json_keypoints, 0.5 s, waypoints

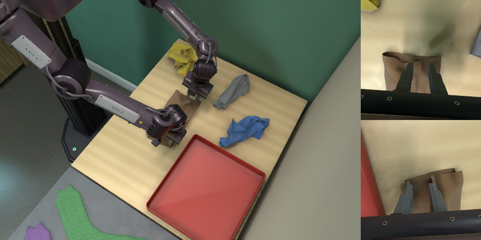R 492 -74 840, -16 0 -99, -99 0 16, 28. L 477 145 844, -16 -1 -99, 99 0 -16, 26. Base. Camera 799 -510 1957, -24 42 -88, 85 53 2
{"right": {"points": [511.1, -74.0, 958.2, 515.2, -74.4, 835.9, 467.8, -74.3, 843.7]}, "left": {"points": [496.1, 145.6, 962.5, 499.8, 144.7, 840.3, 453.9, 144.8, 847.7]}, "base": [0.0, 0.0, 0.000]}

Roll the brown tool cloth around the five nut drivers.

{"right": {"points": [499.1, -73.8, 981.9, 516.2, -73.9, 860.4, 465.3, -73.9, 863.9]}, "left": {"points": [491.2, 143.0, 981.6, 508.2, 142.1, 860.2, 457.9, 142.1, 863.6]}, "base": [-0.1, -0.1, 0.000]}
